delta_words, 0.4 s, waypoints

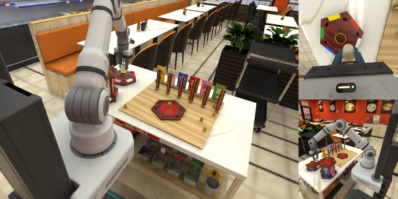R -135 516 1072, 0 100 0, 87 0 -49, 36. Base. Camera 1528, 3 58 81, 100 -6 0

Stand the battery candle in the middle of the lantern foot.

R left 14 down 18 away 38 tipaway 0 close 10 B500500500
